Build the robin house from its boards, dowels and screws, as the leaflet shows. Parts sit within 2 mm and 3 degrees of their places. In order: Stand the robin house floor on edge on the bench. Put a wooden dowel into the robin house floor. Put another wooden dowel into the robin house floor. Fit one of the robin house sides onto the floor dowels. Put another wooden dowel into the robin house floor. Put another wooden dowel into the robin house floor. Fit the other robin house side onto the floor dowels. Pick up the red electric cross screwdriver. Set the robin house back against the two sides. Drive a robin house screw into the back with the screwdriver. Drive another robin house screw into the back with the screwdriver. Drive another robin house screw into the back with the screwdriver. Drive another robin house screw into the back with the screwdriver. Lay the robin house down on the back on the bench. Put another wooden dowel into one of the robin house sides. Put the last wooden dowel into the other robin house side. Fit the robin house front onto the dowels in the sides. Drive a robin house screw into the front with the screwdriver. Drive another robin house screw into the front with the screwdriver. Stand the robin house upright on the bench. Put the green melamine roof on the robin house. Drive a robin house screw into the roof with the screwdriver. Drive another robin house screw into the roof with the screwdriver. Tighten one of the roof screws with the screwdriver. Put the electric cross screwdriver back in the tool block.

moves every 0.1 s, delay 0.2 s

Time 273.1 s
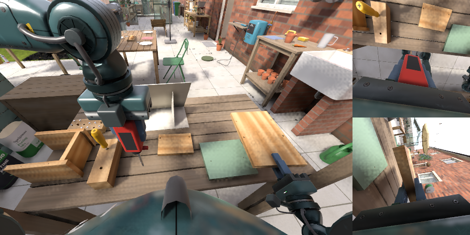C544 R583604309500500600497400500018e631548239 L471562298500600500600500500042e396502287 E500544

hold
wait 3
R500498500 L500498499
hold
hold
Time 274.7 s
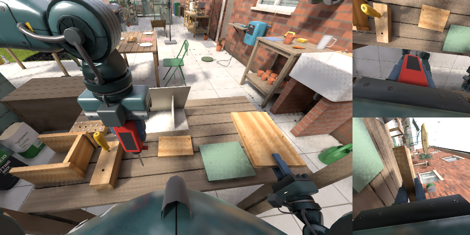C544 R583604309500500600500400500018e632549239 L471561298500600500600500500042e396503287 E500544

R500475500e500476500 L500476500e500477500
R500478500e500479501 L499479500e500478500
R500483500e499482503 L500483499e500479501
R499491500 L500491499e501488501
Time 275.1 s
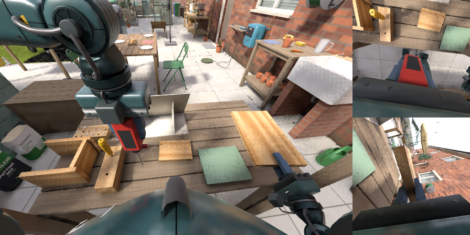C544 R583603309500500600500400500018e632548238 L471560298500600500600500500042e396503287 E500544

hold
R500499500
hold
hold
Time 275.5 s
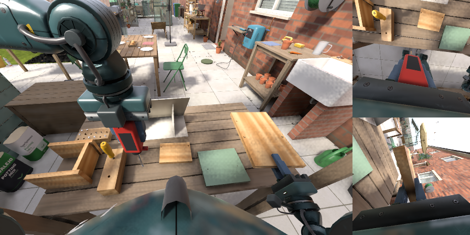C544 R583604309500500600500400500018e631549239 L471562297500600500600500500042e396502287 E500544

B499500500
B494499501
B483499503
B469498505
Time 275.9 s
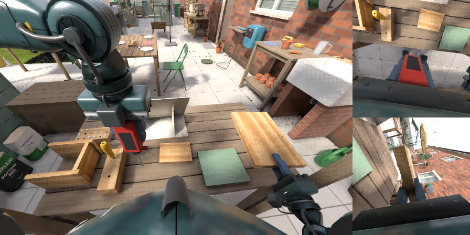C544 R583604309500500600500400500018e631548239 L471562297500600500600500500042e396502287 E500544

B456497506
B446495508
B439494509
B435494510
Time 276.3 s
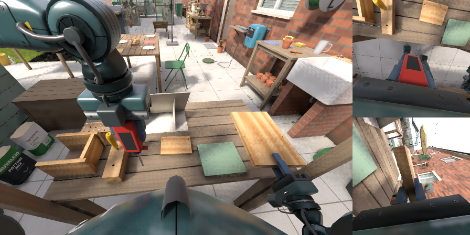C544 R583604309500500600500400500018e631548241 L471562297500600500600500500042e396502290 E500544

B436495509
B438495509
B444496508
B454496507
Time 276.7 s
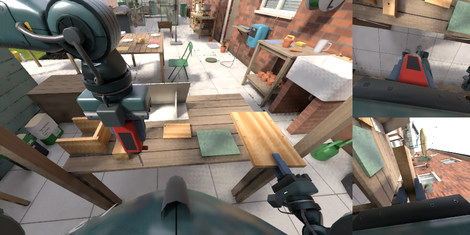C544 R583604309500500600500400500018e631548242 L471561297500600500600500500042e396502291 E500544

B466497506
B478498504
B491500502
B498502500
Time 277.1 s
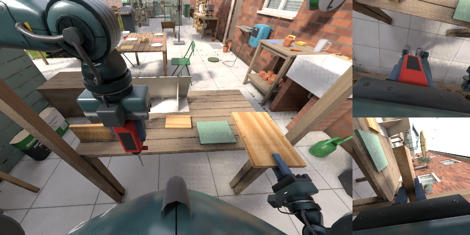C544 R583604309500500600500400500018e631548240 L471561298500600500600500500042e396502289 E500544

B501505500
B500508500
B499512500
B497515500
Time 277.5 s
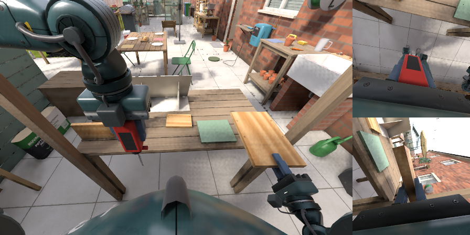C544 R583604309500500600500400500018e632548238 L471561297500600500600500500042e396502287 E500544

L499499500 B497519500
B497521501
B497525501
B497527501
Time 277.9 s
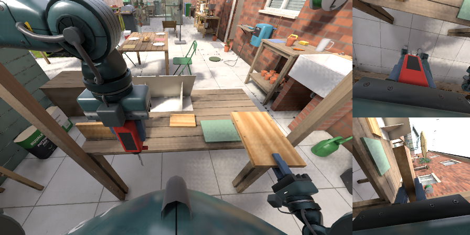C544 R583604309500500600500400500018e632548239 L471561298500600500600500500042e397502287 E500544

B497530500
B497532500
B497534500
B496536501
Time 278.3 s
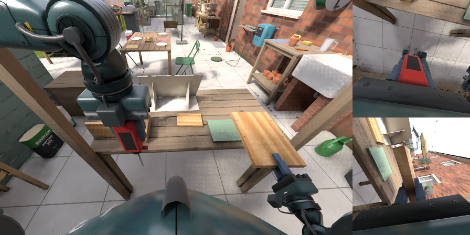C544 R583604309500500600500400500018e633548239 L471561298500600500600500500042e398502287 E500544

B496537501
B496539501
B496539501
B496540501
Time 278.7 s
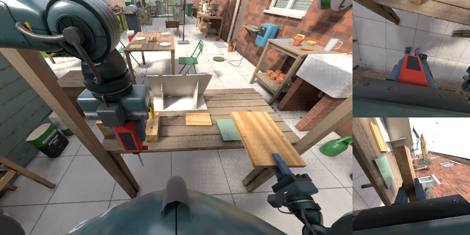C544 R583604309500500600500400500018e634548239 L471561298500600500600500500042e398502287 E500544

B496540501
B496540501
B496539501
B496539500
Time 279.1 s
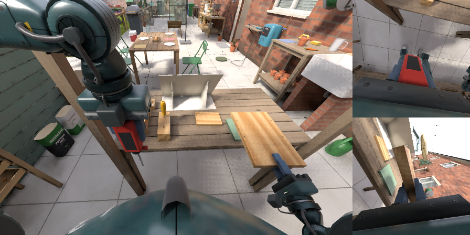C544 R583604309500500600500400500018e634548239 L471561298500600500600500500042e398502287 E500544

B496539500
B496537501
B496536501
B496534501
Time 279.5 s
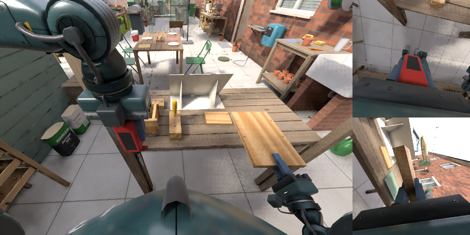C544 R583604309500500600500400500018e634548239 L471561298500600500600500500042e398502287 E500544

B497531500
B497529501
B497526501
B498524500
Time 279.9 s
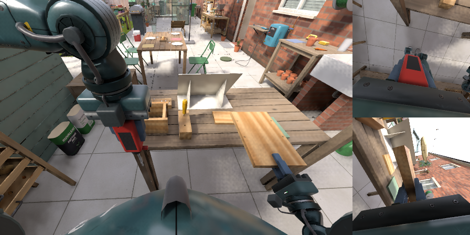C544 R583604309500500600500400500018e633548239 L471561298500600500600500500042e398502287 E500544

B498521500
B498518500
B498514501
B499511500
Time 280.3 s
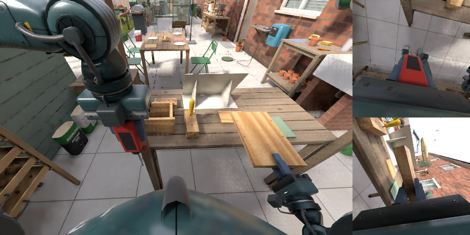C544 R583604309500500600500400500018e633548239 L471562297500600500600500500042e397502287 E500544

B500507500
B500504500
B500502500
B500504498
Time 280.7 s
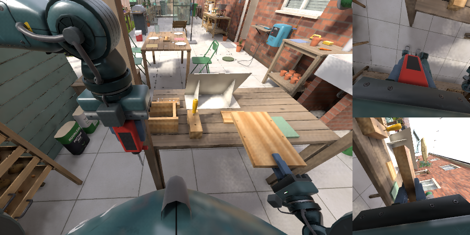C544 R583604309500500600500400500018e632548239 L471561298500600500600500500042e396502287 E500544

B500508496
B501513493
B501517491
B502521489
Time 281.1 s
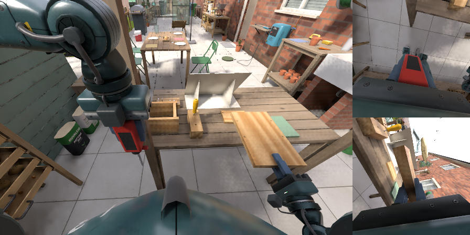C544 R583604309500500600500400500018e632548239 L471561297500600500600500500042e396502287 E500544

B502524487
B502527485
B502530484
B502533483
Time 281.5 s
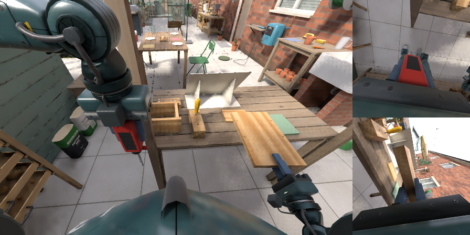C544 R583604309500500600500400500018e633548239 L471561298500600500600500500042e397502286 E500544

B503536481
B503537480
B503538479
B503538479
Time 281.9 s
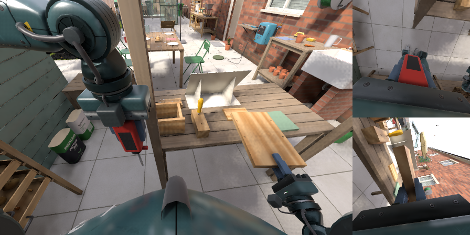C544 R583604309500500600500400500018e633548240 L471561298500600500600500500042e397502286 E500544

B503539479
B503539479
B503539479
B503538480
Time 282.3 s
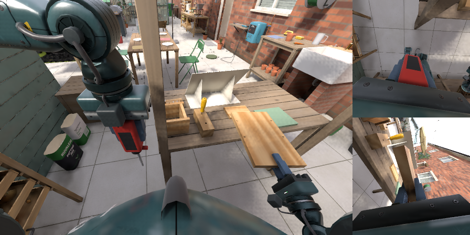C544 R583604309500500600500400500018e633548240 L471561298500600500600500500042e398502286 E500544

B503535481
B503533482
B503531483
B502528485
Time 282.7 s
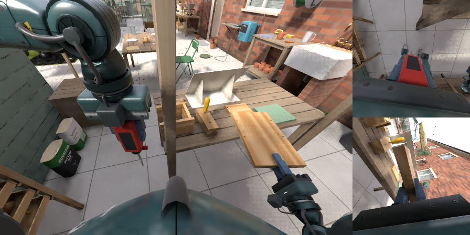C544 R583604309500500600500400500018e633548240 L471561298500600500600500500042e397502286 E500544

B502525487
B501521489
B501518490
B501513493
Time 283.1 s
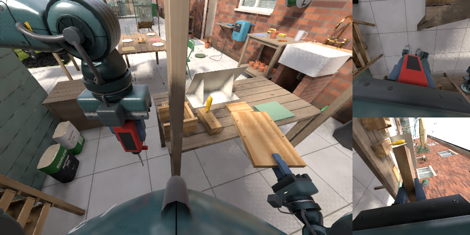C544 R583604309500500600500400500018e633548239 L471561298500600500600500500042e397502286 E500544

B501509495
B500505498
hold
hold
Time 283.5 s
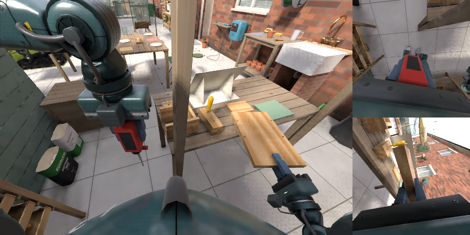C544 R583604309500500600500400500018e632548239 L471561298500600500600500500042e396502287 E500544

hold
hold
hold
hold
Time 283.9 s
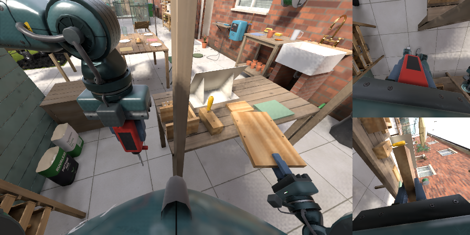C544 R583604309500500600500400500018e631548239 L471561298500600500600500500042e396502287 E500544

R500499500 B500502498
B501505494
B502510489
B504514485
B505518481
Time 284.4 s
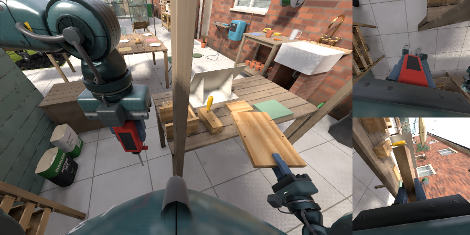C544 R583604309500500600500400500018e632548239 L471561298500600500600500500042e396502286 E500544

B505521477
B506525473
B507528469
B508530466
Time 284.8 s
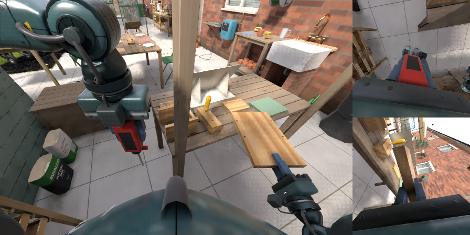C544 R583604309500500600500400500018e632548240 L471561297500600500600500500042e397502286 E500544

B508532464
B509535462
B510537460
B510537459
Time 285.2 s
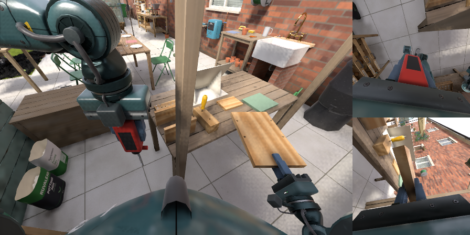C544 R583604309500500600500400500018e633548240 L471561298500600500600500500042e397502285 E500544

B510539457
B510540456
B510540456
B510538457
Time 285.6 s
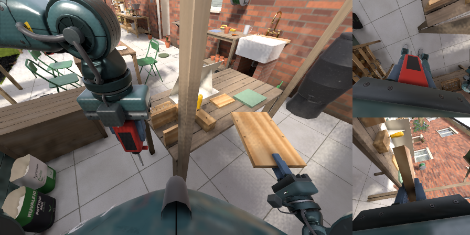C544 R583604309500500600500400500018e633548241 L471561298500600500600500500042e397502285 E500544

B510538458
B510537460
B510535462
B509532464
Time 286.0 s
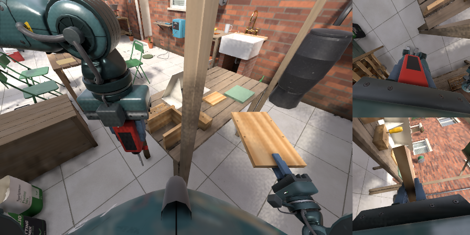C544 R583604309500500600500400500018e633548240 L471561298500600500600500500042e397502285 E500544

B508530466
B507528469
B506525473
B505521477
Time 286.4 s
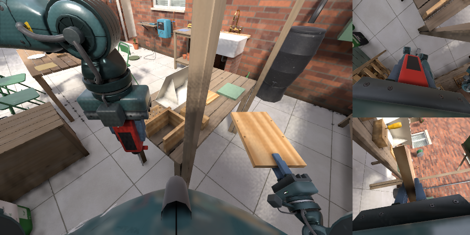C544 R583604309500500600500400500018e633548240 L471561298500600500600500500042e397502285 E500544

B504518480
B503514484
B502510489
B501506494
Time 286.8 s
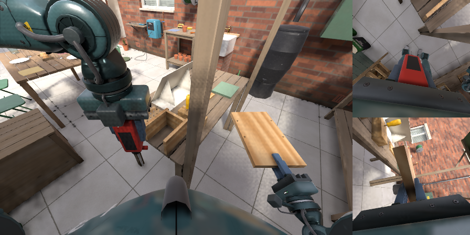C544 R583604309500500600500400500018e632548239 L471561298500600500600500500042e396502286 E500544

hold
B501502497
B502506492
B502511487
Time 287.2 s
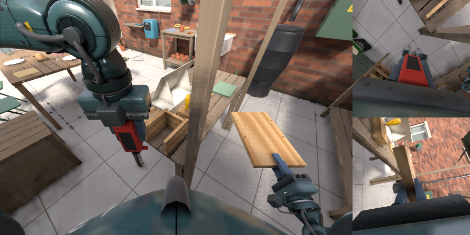C544 R583604309500500600500400500018e632548239 L471561298500600500600500500042e396502287 E500544

B503514482
R499498499 B504518477
B505522473
B506525469
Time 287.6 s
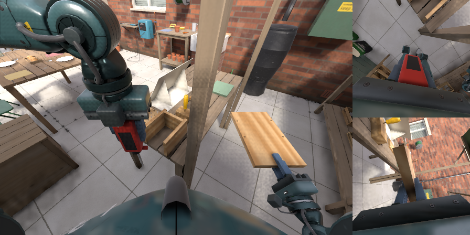C544 R583604309500500600500400500018e632548240 L471561298500600500600500500042e396502286 E500544

B507527465
B507530461
B508533458
B508535456
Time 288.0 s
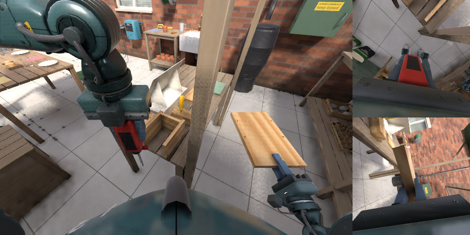C544 R583604309500500600500400500018e633548240 L471561298500600500600500500042e397502285 E500544

B509537453
B509537452
B510538451
B510539450
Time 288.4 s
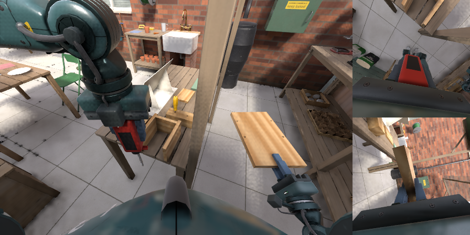C544 R583604309500500600500400500018e633548241 L471561298500600500600500500042e397502285 E500544

B510539450
B510539450
B510539450
B509538452
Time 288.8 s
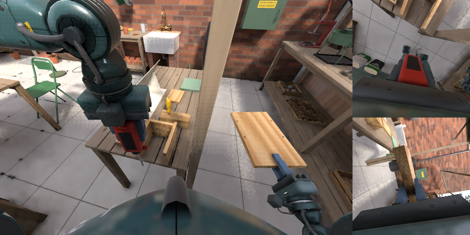C544 R583604309500500600500400500018e633548241 L471561298500600500600500500042e397502285 E500544

B508536455
R500499500502500501500 B508534456
B508532458
B507529462
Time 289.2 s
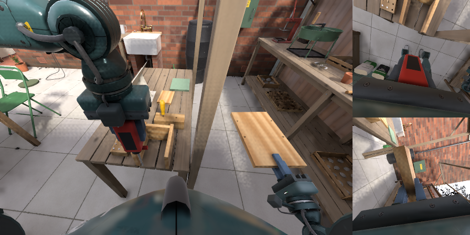C544 R583604309500500600500400500018e633548241 L471561298500600500600500500042e397502285 E500544

B506527466
B506524470
B505521474
B504517478
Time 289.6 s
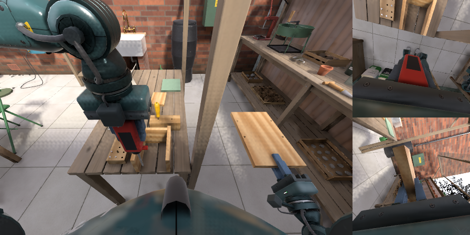C544 R583604309500500600501400500018e633548240 L471561298500600500600500500042e397502286 E500544

B503513483
R501498500502500499500 B502509489
B501505494
B500503497
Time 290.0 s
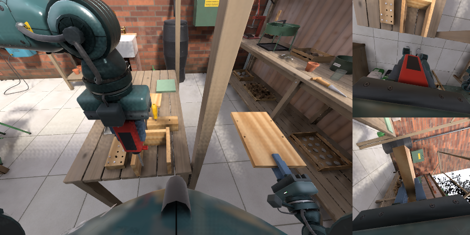C544 R583604309500500600501400500018e632548239 L471561298500600500600500500042e396502286 E500544

B499503496
B497507492
B495511486
R499498499 B493516481
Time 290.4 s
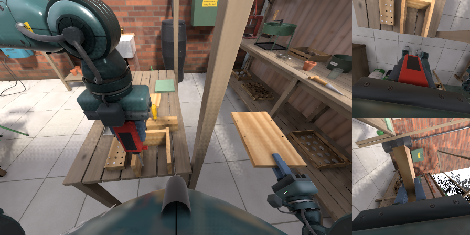C544 R583604309500500600500400500018e631548239 L471561297500600500600500500042e396502287 E500544

B492520477
B491524473
B490528469
B489530466
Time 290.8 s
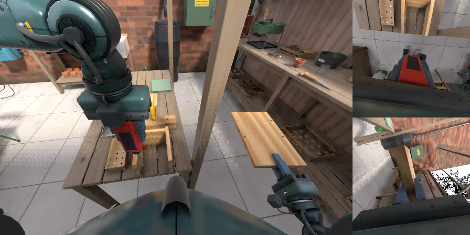C544 R583604309500500600500400500018e632548241 L471561298500600500600500500042e396502286 E500544

B488533462
B487536459
B486537458
B486538456
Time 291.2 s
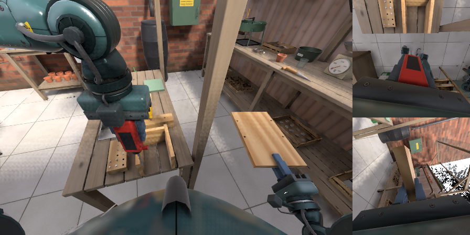C544 R583604309500500600500400500018e633548242 L471561298500600500600500500042e397502286 E500544

B486539454
B486540454
B485541454
B486539455
